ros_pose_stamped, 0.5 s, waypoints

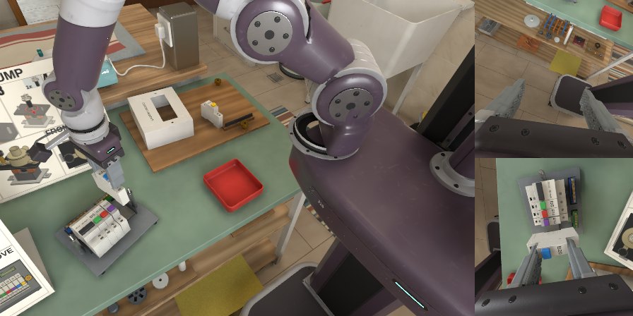R 404 -436 969, 0 1 -100, 34 -94 -1, 44. L 315 209 1030, 9 -63 -77, -98 -20 6, 94. Base. Camera 430 30 1489, -41 -52 -75, -82 57 5
right_pose: {position: {x: 0.4044, y: -0.4358, z: 0.9686}, orientation: {x: -0.985, y: -0.173, z: -0.003, w: 0.004}}
right_gripper: {position: 0.0441}
left_pose: {position: {x: 0.3151, y: 0.2085, z: 1.0297}, orientation: {x: 0.736, y: -0.587, z: 0.244, w: 0.232}}
left_gripper: {position: 0.0940}
base: {forward: 0.0000, left: 0.0000, turn_left: 0.000}

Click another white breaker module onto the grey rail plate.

right_pose: {position: {x: 0.4055, y: -0.4337, z: 0.8887}, orientation: {x: -0.987, y: -0.161, z: 0.002, w: 0.004}}
right_gripper: {position: 0.0342}
left_pose: {position: {x: 0.3145, y: 0.2080, z: 1.0299}, orientation: {x: 0.736, y: -0.587, z: 0.244, w: 0.233}}
